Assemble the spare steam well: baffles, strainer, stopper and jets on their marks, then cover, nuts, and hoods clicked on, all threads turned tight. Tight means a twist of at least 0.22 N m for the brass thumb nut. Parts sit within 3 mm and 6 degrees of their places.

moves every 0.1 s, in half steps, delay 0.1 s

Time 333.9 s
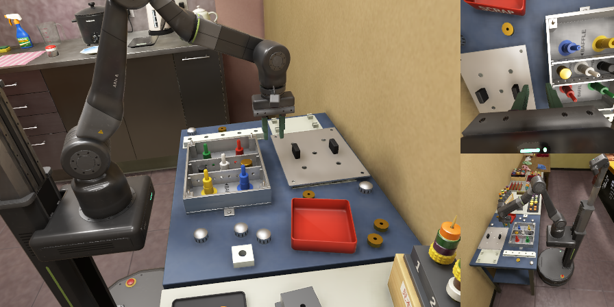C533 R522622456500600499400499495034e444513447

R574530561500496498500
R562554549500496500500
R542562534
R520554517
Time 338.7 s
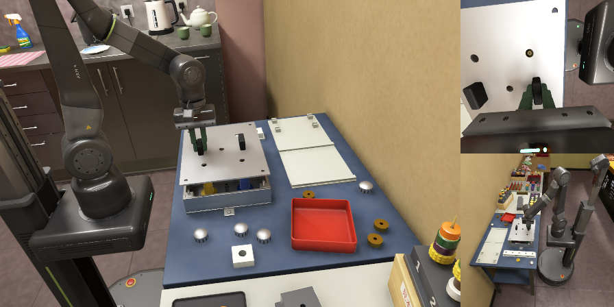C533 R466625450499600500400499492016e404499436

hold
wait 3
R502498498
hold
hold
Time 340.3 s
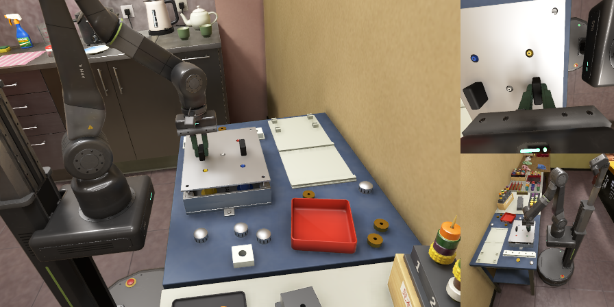C533 R466630450500600500400500492016e409500439

hold
hold
R500504498
R500512498
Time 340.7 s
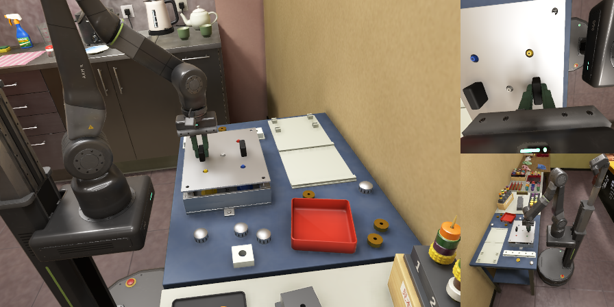C533 R466631450500600500400500492016e410500439

R500516500
R500516500
R500516500
R498514500
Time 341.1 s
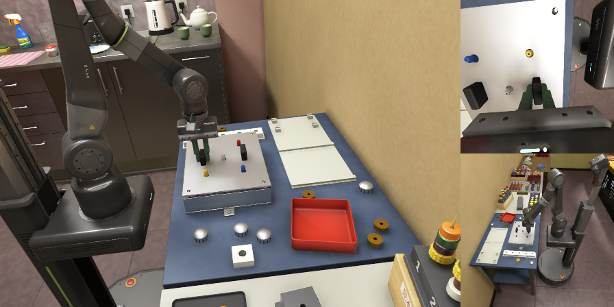C533 R467635450500600500400500492016e413501441

R498508500
R498502498500500498500
hold
hold
R500504500500500500510
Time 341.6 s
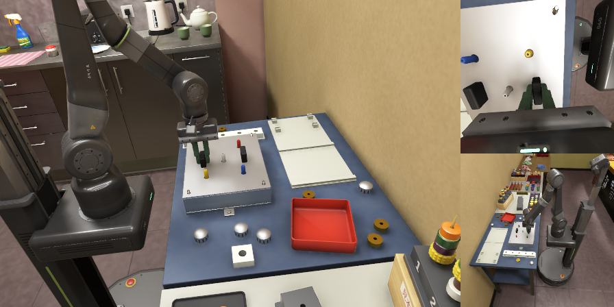C533 R466636450500600500400500492017e415501441

R500504500500500500508
hold
hold
R498496498
R498480498
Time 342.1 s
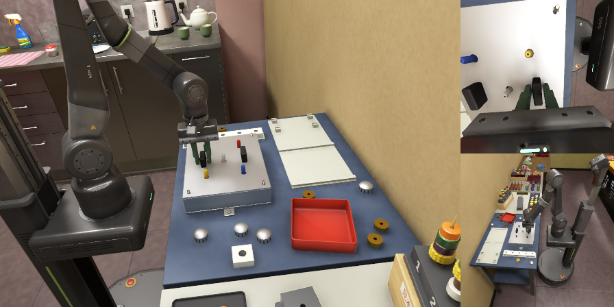C533 R466637450500600500400500492025e415502442

R500460500
R500432500
R507414497500498500525
R533424484500496500500
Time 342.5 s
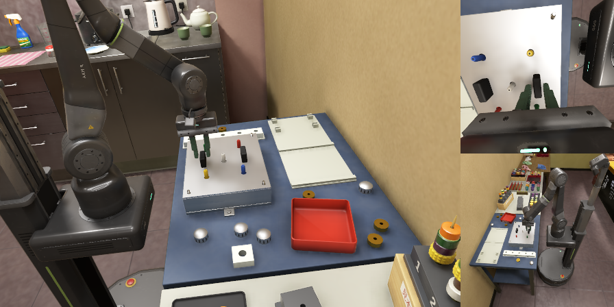C533 R467629450500600500400500492025e407500438

R562448473500494500500
R588476466500490500500
R598494461500488500500
R601500460500488500500
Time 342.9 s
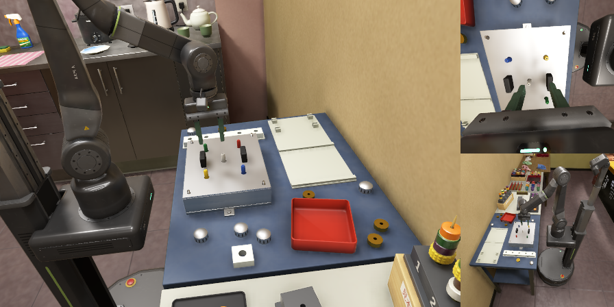C533 R478616445500600500401500487050e407500435

R599500458498488500500
R599500458498488500500
R599500459500490498500
R599500459500490498500
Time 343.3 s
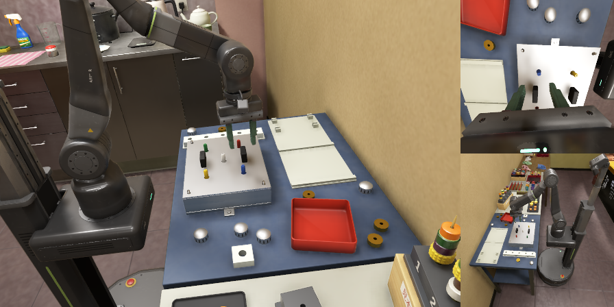C533 R500616437499600500402499479050e425504437

R599500459498488500500
R599500459498488500500
R596502461500488498500
R592510461500488498500
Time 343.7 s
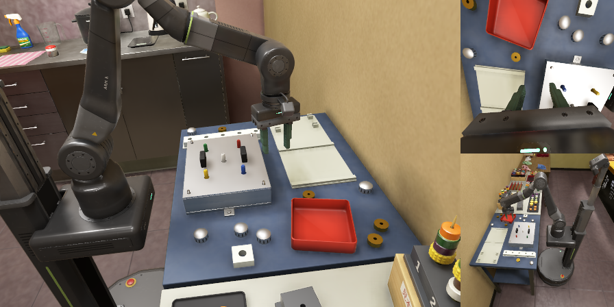C533 R522617428499600500404499470050e443511436

R584524465500490498500
R556554478
R524582489500498498500
R505596497
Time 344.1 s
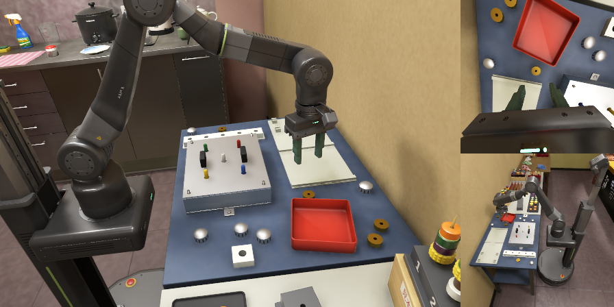C533 R539623421500600500407500464050e459521433

R498596500
R498576502
R496552501
R498526502
